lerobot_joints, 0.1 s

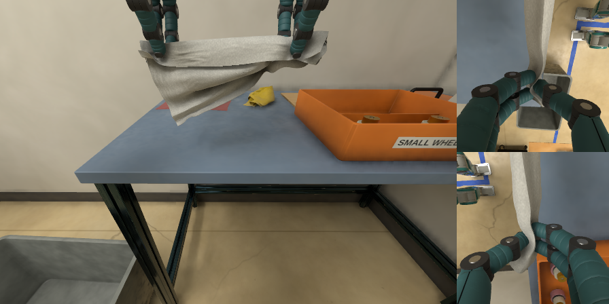R joints 103 48 -72 92 101 -94 67, 473 -92 203, 2 0 -100, 100 -2 2, 0, tips 0 -12 146, 12 5 147, -12 6 147. L joints 99 47 -66 91 -82 99 -115, 476 94 204, 2 0 -100, -100 2 -2, 0, tips 0 9 147, 12 -5 148, -12 -5 147. Torso joints 482. Base. Head 0 32. Camera 198 0 199, 85 0 -53, 0 -100 0
{"right_j1.pos": 102.7, "right_j2.pos": 48.5, "right_j3.pos": -72.3, "right_j4.pos": 92.2, "right_j5.pos": 101.1, "right_j6.pos": -94.1, "right_j7.pos": 67.4, "right_grip.pos": 0, "right_thumb_x.pos": 0.0, "right_thumb_y.pos": -11.9, "right_thumb_z.pos": 146.0, "right_index_x.pos": 11.5, "right_index_y.pos": 4.9, "right_index_z.pos": 147.2, "right_middle_x.pos": -11.5, "right_middle_y.pos": 6.1, "right_middle_z.pos": 147.0, "left_j1.pos": 98.6, "left_j2.pos": 46.9, "left_j3.pos": -66.0, "left_j4.pos": 91.2, "left_j5.pos": -82.4, "left_j6.pos": 98.7, "left_j7.pos": -114.9, "left_grip.pos": 0, "left_thumb_x.pos": 0.0, "left_thumb_y.pos": 8.8, "left_thumb_z.pos": 146.6, "left_index_x.pos": 11.5, "left_index_y.pos": -4.8, "left_index_z.pos": 148.1, "left_middle_x.pos": -11.5, "left_middle_y.pos": -5.5, "left_middle_z.pos": 147.2, "t1.pos": 482.2, "forward.pos": 0.0, "left.pos": 0.0, "turn_left.pos": 0.0, "pan.pos": -0.1, "tilt.pos": 32.1}

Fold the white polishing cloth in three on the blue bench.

{"right_j1.pos": 100.7, "right_j2.pos": 48.4, "right_j3.pos": -72.9, "right_j4.pos": 93.8, "right_j5.pos": 99.7, "right_j6.pos": -92.4, "right_j7.pos": 68.2, "right_grip.pos": 0, "right_thumb_x.pos": 0.0, "right_thumb_y.pos": -0.9, "right_thumb_z.pos": 141.2, "right_index_x.pos": 11.5, "right_index_y.pos": -4.0, "right_index_z.pos": 143.3, "right_middle_x.pos": -11.5, "right_middle_y.pos": -2.5, "right_middle_z.pos": 143.2, "left_j1.pos": 96.5, "left_j2.pos": 46.9, "left_j3.pos": -66.7, "left_j4.pos": 92.8, "left_j5.pos": -83.6, "left_j6.pos": 97.1, "left_j7.pos": -113.8, "left_grip.pos": 0, "left_thumb_x.pos": 0.0, "left_thumb_y.pos": -4.0, "left_thumb_z.pos": 140.9, "left_index_x.pos": 11.5, "left_index_y.pos": 6.2, "left_index_z.pos": 143.1, "left_middle_x.pos": -11.5, "left_middle_y.pos": 4.0, "left_middle_z.pos": 143.0, "t1.pos": 482.1, "forward.pos": 0.1, "left.pos": -0.1, "turn_left.pos": 0.0, "pan.pos": 0.1, "tilt.pos": 32.1}
